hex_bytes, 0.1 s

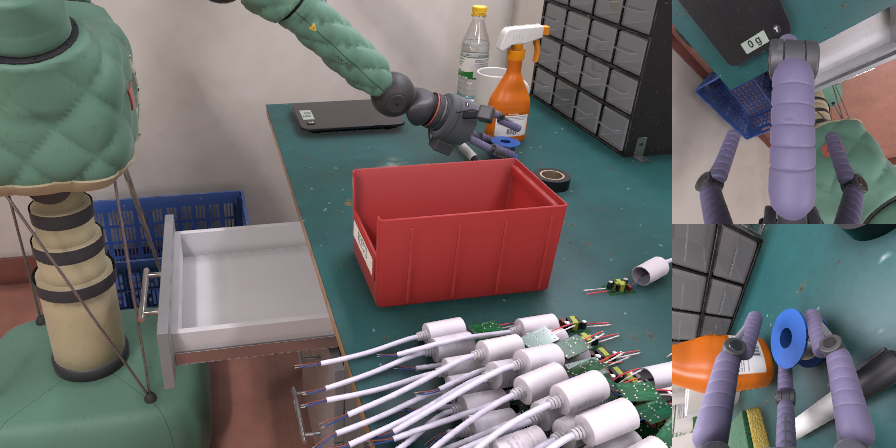R 320 441 1150, 90 41 18, -4 46 -89, 45. L -77 223 1281, 0 100 0, 19 0 -98, 102. Camera 1228, 0 47 88, 100 -1 0

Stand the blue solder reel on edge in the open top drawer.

8417D57CA800800800A79800800800800800800000
